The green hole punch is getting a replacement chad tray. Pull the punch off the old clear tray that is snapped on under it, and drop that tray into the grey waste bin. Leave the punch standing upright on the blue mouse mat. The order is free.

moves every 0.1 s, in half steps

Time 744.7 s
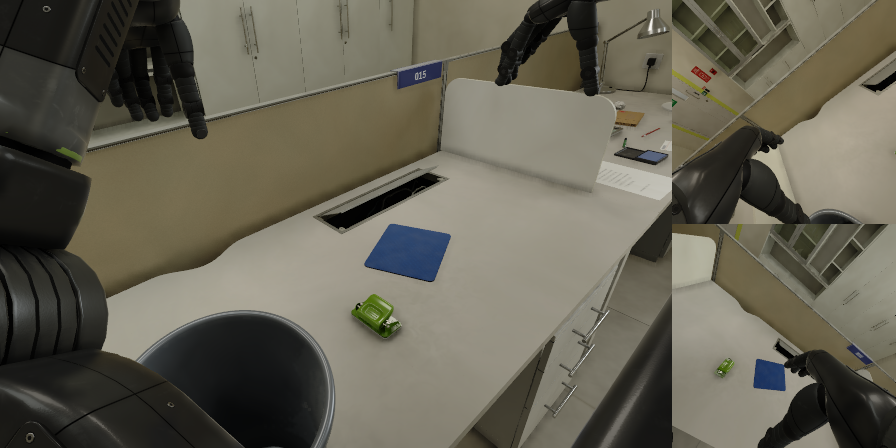C532 R567531382500600500436500577096t515488623i521606624m504606625r487607622l472604602e653513347 L453527352500600500564500423096t515512623i521394624m504394625r487393622l472396602e449534282

R499498499 L499498499
E496490
E487465
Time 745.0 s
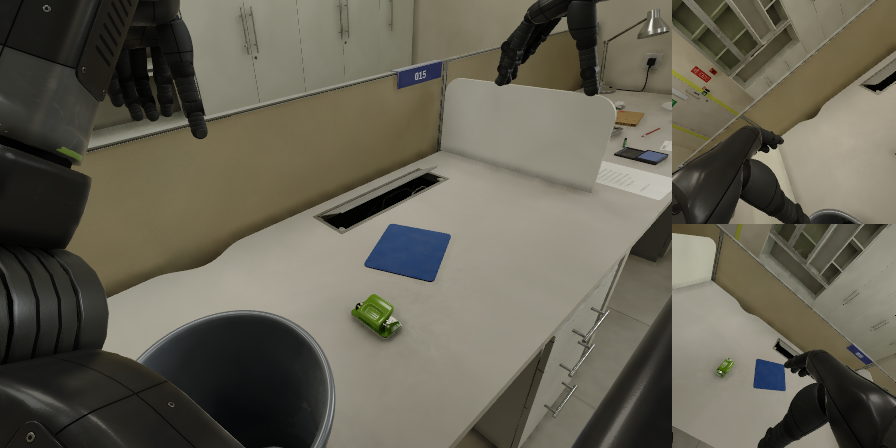C532 R567531382500600500436500577096t515488623i521606624m504606625r487607622l472604602e653513347 L453527352500600500564500423096t515512623i521394624m504394625r487393622l472396602e449534282

E475436
E467416
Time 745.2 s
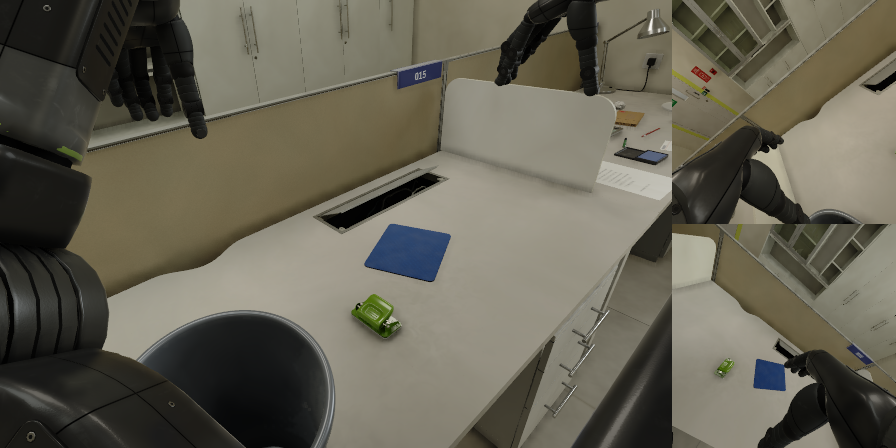C532 R567531382500600500436500577096t515488623i521606624m504606625r487607622l472604602e653513347 L453527352500600500564500423096t515512623i521394624m504394625r487393622l472396602e449534282

E467417
E477440
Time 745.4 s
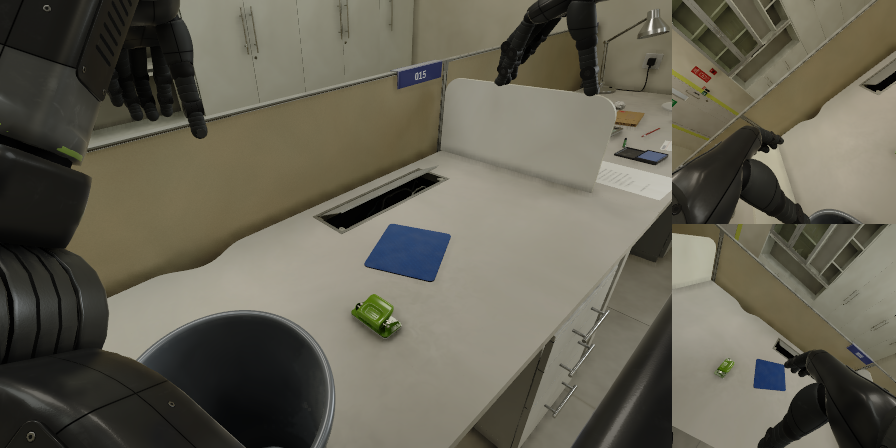C532 R567531382500600500436500577096t515488623i521606624m504606625r487607622l472604602e653513347 L453527352500600500564500423096t515512623i521394624m504394625r487393622l472396602e449534282

R500498497
hold
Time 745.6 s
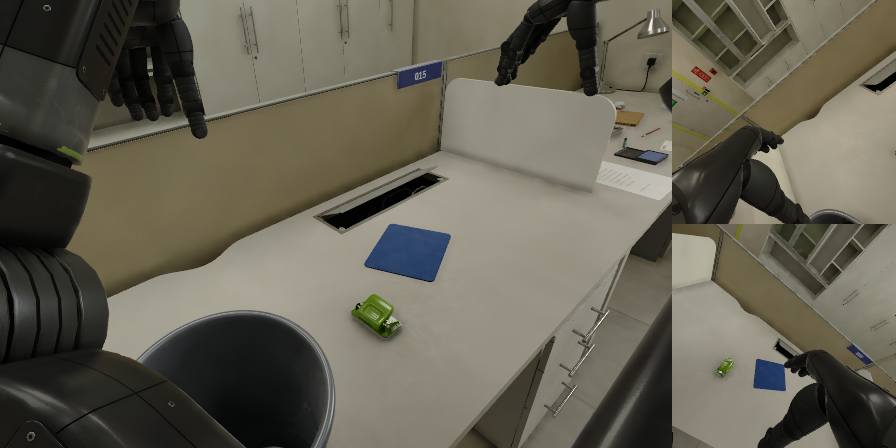C532 R567531382500600500436500577096t515488623i521606624m504606625r487607622l472604602e653513347 L453527352500600500564500423096t515512623i521394624m504394625r487393622l472396602e449534282

hold
hold
